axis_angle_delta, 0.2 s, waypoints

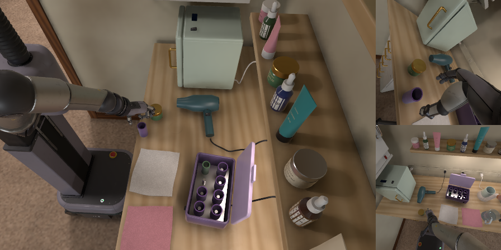R 376 -22 926, 0 0 -100, 84 55 0, 68, tips 13 -1 104, 20 79 106, 5 79 105, -8 34 55. Camera 574 -549 1693, -2 55 -84, 100 5 1

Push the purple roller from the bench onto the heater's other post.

position: -0.7 0.5 -0.7; rotation: 0.38 0.06 0.92 0.4; thumb: 0.0 0.0 0.1; index: 0.0 0.0 0.0; middle: 0.0 0.0 0.0; ring: 0.0 0.0 0.0
